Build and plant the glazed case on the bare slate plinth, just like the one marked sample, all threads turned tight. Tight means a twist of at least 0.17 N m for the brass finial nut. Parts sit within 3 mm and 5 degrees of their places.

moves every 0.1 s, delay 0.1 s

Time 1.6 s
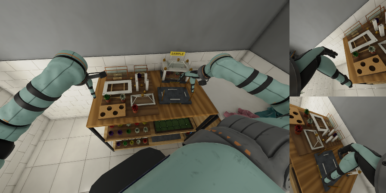C550 R559595353500600500449500586080t513490603i518589604m503590605e623560281 L440583332500600500551500414080t513510603i518411604m503410605e401568265 E469549

R500498498 L500498498
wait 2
R499497499e500503501 L499498499e499501503
Re500506502 Le498502504
Re500507501 Le498503505
Re500507501 Le498501505
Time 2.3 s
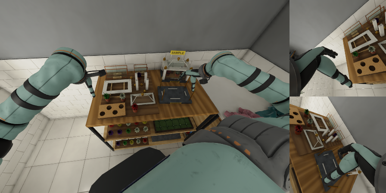C551 R560593352500600500449500586080t513490603i518589604m503590605e623559281 L440581332500600500551500414080t513510603i518411604m503410605e401566266 E469549

Re500509501 L500497498e497501506
Re499511502 Le496501507
Re499512502 Le496501507
Re499512503 Le496499507
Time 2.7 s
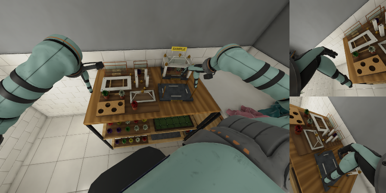C551 R561586350500600500449500586080t513490603i518589604m503590605e624556280 L441573330500600500551500414080t513510603i518411604m503410605e400560266 E469549

Re499512503 Le496499507
R500498498e498513503 Le495499507
Re498514504 Le495498507
Re497515505 Le496499506
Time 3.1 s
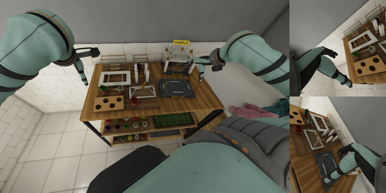C553 R563575347500600500449500586080t513490603i518589604m503590605e626552278 L444562326500600500551500414080t513510603i518411604m503410605e400549266 E469549

Re497513505 Le497499506
Re497513505 Le497499505
Re497513505 Le497500505
Re497513505 L500498498e498500505
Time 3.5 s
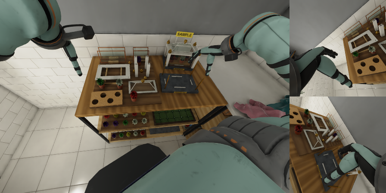C555 R565566343500600500449500586080t513490603i518589604m503590605e627548276 L446553323500600500551500414080t513510603i518411604m503410605e401539265 E469549

Re497512505 L500499498e498501504
Re497509505 Le499501503
R500499499e498508504 Le499502503
Re498506503 L499499498e499502502
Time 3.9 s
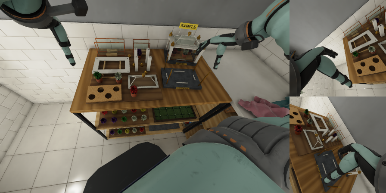C556 R568557339500600500449500586080t513490603i518589604m503590605e628544273 L448544319500600500551500414080t513510603i518411604m503410605e402530262 E469549

R499500498
Re499503502 L500500499e500502502
L500500498
hold
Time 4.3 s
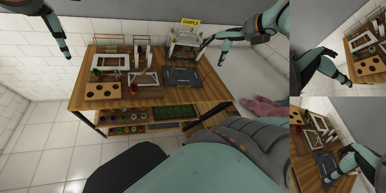C557 R569553337500600500449500586080t513490603i518589604m503590605e628542272 L450540317500600500551500414080t513510603i518411604m503410605e403526261 E469549

hold
hold
hold
hold
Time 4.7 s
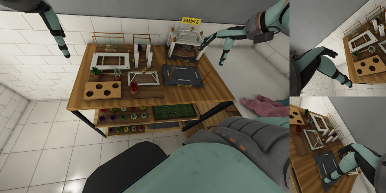C557 R569552337500600500449500586080t513490603i518589604m503590605e628542272 L450540317500600500551500414080t513510603i518411604m503410605e403525261 E469549

hold
Li501500500m501500500
Li502500500
Lm502500500
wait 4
R491498502500499500500 L502507505501503500500t500498501i500505501m500503500
R481497505500498500500 L504517512502507501500t500496501i500508501m500505500e503524507
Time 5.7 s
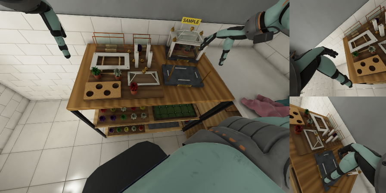C557 R569552337500600500449500586080t513490603i518589604m503590605e628542272 L450540317500600500551500414080t513510603i520411604m506411605e403525261 E469549

R470497509500497500500 L507528519503510501500t500495501m500505500e505533508
R461496511501495500500 L509536524504513501500t500495501i500505500m500505500e510550511
R456495510501494500500 L511541528505515501500m500505500e516563511
R453495509500494500500 L511542529505516501500t500497500m500505500
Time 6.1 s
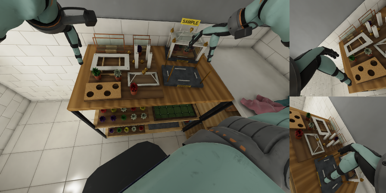C557 R556552342500600500445500584080t513490603i518589604m503590605e625536282 L453553326499600503537504407076t513506604i520419605m505416605e405541266 E469549

R451495506500494501500 L510544525505515501500t500497500m500503500
R451494503501494501500 L508547521505512500500e514550494
R454494500501494501500 L506550513504508500500e510545490
R459495498501495501500 L503552505t500497501i500503501m500503500
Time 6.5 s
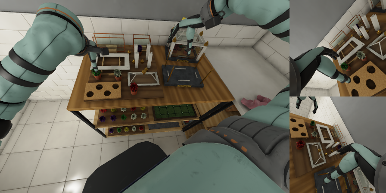C557 R535551345501600499438501578080t513490603i518589604m503590605e615524296 L457572338499600509516509402069t513502605i520421605m505420605e412565266 E469549

R468496497501496501500 L501551500t500499500i501500500m499500500
R478497498 L500547499501501500500i500499500m500499500
R489498498500499500500 L500536498m500499500
L501523498i500499500
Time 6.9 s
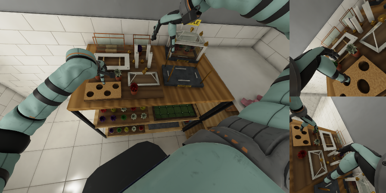C557 R521549345500600500433500575080t513490603i518589604m503590605e606517303 L458595340499599511513511401066t513500605i520421606m505421605e414579260 E469549

L501511498
hold
hold
L499498499
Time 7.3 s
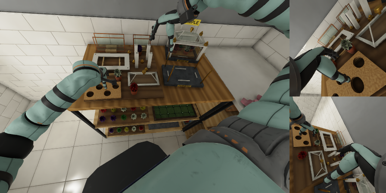C557 R520549345500600500433501574080t513490603i518589604m503590605e605516304 L458602340499599512512512401068t513501605i520420606m505420605e414582258 E469549

hold
hold
R500497498 L499497498
R500496497
L500497498
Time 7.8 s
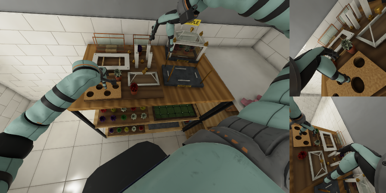C557 R520549345500600500433501574080t513490603i518589604m503590605e605516304 L458602340499599512513512401068t513501605i520420606m505420605e414582258 E469549

L500498498
hold
hold
L500506499
L500514499
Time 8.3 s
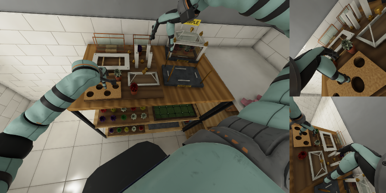C557 R520549345500600500433501574080t513490603i518589604m503590605e605516304 L458601340499599512513512401068t513501605i520420606m505420605e414582258 E469549

L500517498
L500517498t500498500i500502500m500503500
L499515498t500492500i500508500m500508500
L499511499t500489500i500511500m500512500
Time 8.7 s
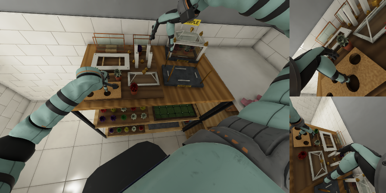C557 R520549345501600500433501574080t513490603i518589604m503590605e605516304 L458609340499599511513511401067t513500605i520421606m505421605e414585256 E469549

L500506499t500495500i500501500m500503500
L500501498500499500500t500493500i500502500m500503500
Lt500484499i499507500m500507499
Lt501474496i499513499m500513498
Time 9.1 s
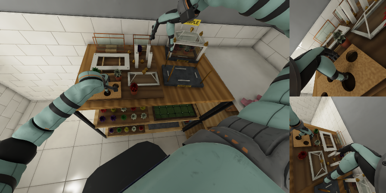C557 R520549345501600500433501574080t513490603i518589604m503590605e605516304 L458613340499599511513511402053t513493605i520427606m505428605e415587255 E469549

Lt502475495i499512499m500514497
Lt502473494i499514498m500516496
L500497499i499514498
L499488499
L496479497500499500500m499515497
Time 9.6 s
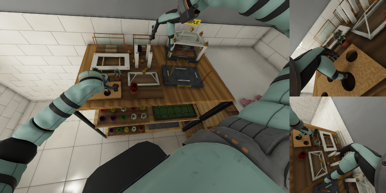C557 R520549345501600500433501574080t513490603i518589604m503590605e605516304 L458612340499599511513511402048t513490605i520430605m506430605e415587255 E469549

L485472491499494500500t501475495i499512499m499514497e491490501
L474468485498489500500t501477496i499510499m499512498e487490498
L466467481498486499500t501480496i500509499m500511498e486492496
L463467479497484499500t501481497e486492496
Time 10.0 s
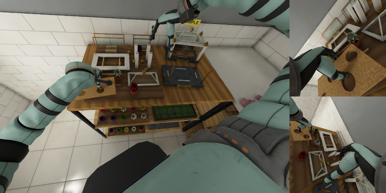C557 R520549345500600500433501574080t513490603i518589604m503590605e605516304 L450600336498600510525510404048t513491605i519430605m505430605e411584255 E469549

L462467479497483499500t501482497i500508499m500510498
L461468480497483499500t501482498
L461468479496484499500i499508500
L462467479496484499500e480477496
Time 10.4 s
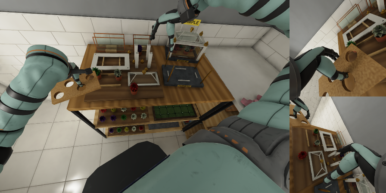C557 R520549345500600500433501574080t513490603i518589604m503590605e605516304 L433586327499600505548505412048t513491605i520430605m505430605e405580253 E469549

L463469480497484499500e470461493
L466472482498485499500t501478496i500510499m500512498e465449488
L474477485498489499500t501476496i500511499m500513498e472453487
L482483489498493499500t501475495m500513497e483466490
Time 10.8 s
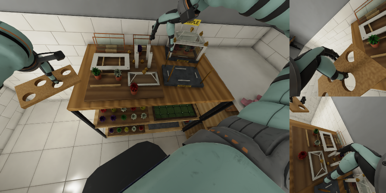C557 R520549345500600500433501574080t513490603i518589604m503590605e606517304 L418574319500600502566502425048t513491605i520430605m505430605e392565249 E469549

L491490494499496500500i499511499e492483495
L497496497t501476495
hold
Lt501478496i499510499m499512497
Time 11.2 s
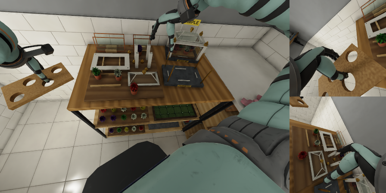C557 R521549345500600500433501574080t513490603i518589604m503590605e606516304 L415571317500600501570500428048t513491604i520430605m506430605e387555246 E469549

Lt501480497i499509499m499511498
Lt501481497i499508499m500510498 B501496494
Lt501482498i500507500 B502489484
Lt501483498m500509498 B504482473
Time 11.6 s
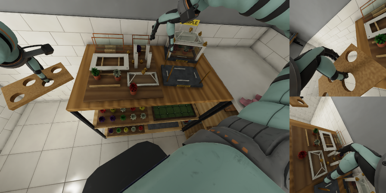C557 R521548345501600500433501574080t513490603i518589604m503590605e606517305 L415571317500600501570500428048t513491604i520430605m505430605e388555245 E469549

R505501502500500501500 Lt501484498 B505476462
Lt501482498 B506469452
R503499500 Lt501480497i499508499m500510498 B506463444
Lt501477497i499510499m500511498 B507458437
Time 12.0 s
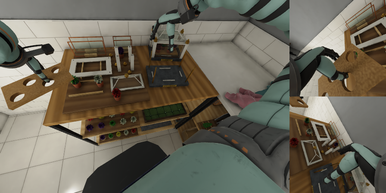C557 R521549345500600500433500574080t513490603i518589604m503590605e603517304 L415572317500600500570500428049t513491604i520430606m505430605e386555242 E469549

Lt501476496m500512498 B508454431
Lt501477496 B508452427
B508450424
B508450423
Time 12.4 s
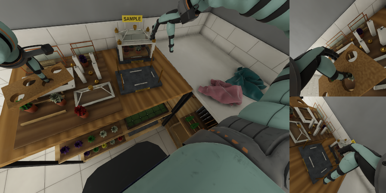C557 R521549344500600500433500574080t513490603i518589604m503590605e602517304 L415572317500600500570500428048t513491604i520430605m506430605e385555240 E469549

Lt501479497m499511498 B507451425
B507452428
B508455433
Lt501480497i499508499 B507460439
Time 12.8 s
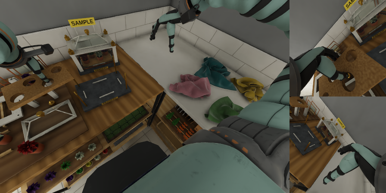C557 R521549344500600500433500574080t513490603i518589604m503590605e602517304 L415571317500600500570500428048t513491605i520430605m505430605e384555240 E469549

Lm500510498 B506465446
B505471455
B504477465
Lt501481497 B503484476
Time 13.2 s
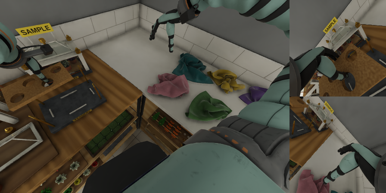C557 R520549344500600500433500574080t513490603i518589604m503590605e603516303 L414571316500600500570500428048t513491604i520430605m505430605e385555242 E469549

B502492488
L498499498500500499500
hold
hold
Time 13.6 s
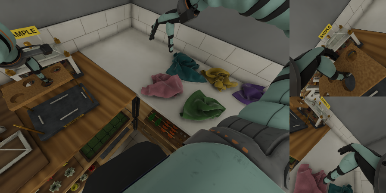C557 R520549344500600500433500574080t513490603i518589604m503590605e606516304 L414571317501600500570500428048t513491604i520430605m505430605e387555245 E469549

hold
hold
hold
hold
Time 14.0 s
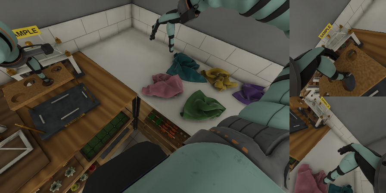C557 R520549345500600500433500574080t513490603i518589604m503590605e606517303 L415571317500600500570500428048t513491604i520430605m505430605e387555246 E469549

hold
E502500
E517499
Lt500480497i500508500 E546498
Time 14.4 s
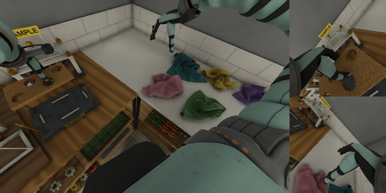C557 R521549345500600500433500575080t513490603i518589604m503590605e606517303 L415571318501600500569500428048t513491604i520430605m505430605e388555247 E469549

E580497
E609496
E626496
E628496
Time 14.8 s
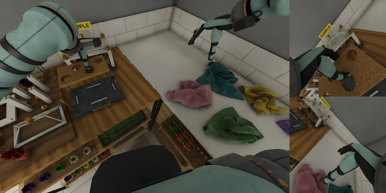C558 R559549330500600500463500593080t513490603i518589604m503590605e624516262 L450571341500600500540500408048t513491604i520430605m505430605e399555284 E490548

E615496
E587497
E552498
hold
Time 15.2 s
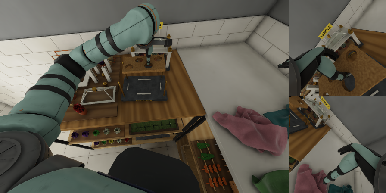C557 R597549293500600500509500600080t513490603i518589604m503590605e625517202 L505572352500600500494500400048t513491604i520430605m505430605e434556324 E517547

hold
hold
hold
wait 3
Lt500479497i500510499m500512497e494484502
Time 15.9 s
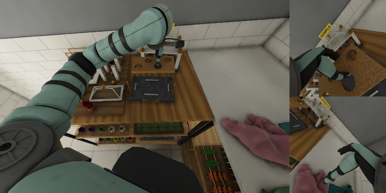C556 R600549287500600500514500599080t513490603i518589604m503590605e623517195 L512572351500600500489500401048t513491604i520430605m505430605e439556327 E520547

Le489467502
Le489463501
Le492463499
L499498499e493463497
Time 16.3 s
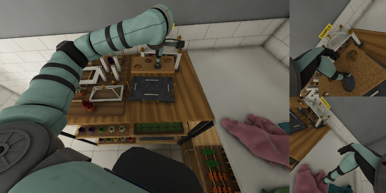C556 R600549287500600500514500599080t513490603i518589604m503590605e623517195 L512572351500600500489500401048t512491604i521430605m506430605e435544327 E520547

Le496467496
hold
Lt502478497i499508500m499511498
hold
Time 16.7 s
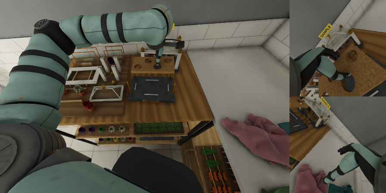C556 R600549287500600500514500599080t513490603i518589604m503590605e623517196 L512572351500600500489500401048t512491604i521431605m506430605e434531327 E520547

hold
Lt502478496i499510499m499512497
L497503499t502476496i499511499
L495511500500499500500m500513497
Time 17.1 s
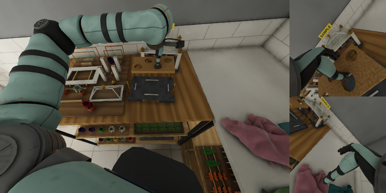C556 R600549287500600500514500599080t513490603i518589604m503590605e623517195 L512572351500600500489500401048t513491605i520430606m505430605e433531326 E520547

L494521500
L496532500
L498540499
L498545499
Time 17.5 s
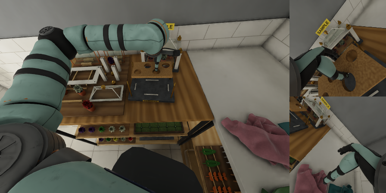C556 R600549287500600500514500599080t513490603i518589604m503590605e623517196 L510582352500600500490500400048t513491605i520430606m505430605e432537327 E520547

L498544499501500500500
L499541499
L499533499
L499524499500500500500
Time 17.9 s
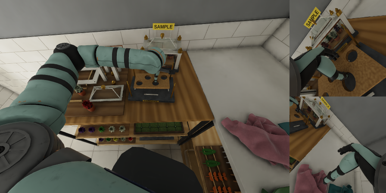C556 R600549287500600500514500599080t513490603i518589604m503590605e623517195 L510602352500600500490500400048t514491605i520430606m505430605e432549327 E520547

L499513499t501477496i499510499m499512497
L499504499
hold
hold
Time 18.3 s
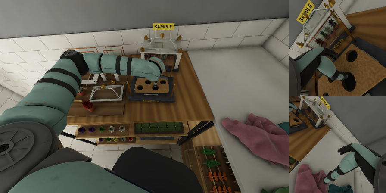C556 R600549287500600500514500599080t513490603i518589604m503590605e623517195 L510609352500600500490500400048t513491605i520430605m505430605e433554326 E520547

L499500499500501501500
L500502499500501503500
L500501499500501502500
hold
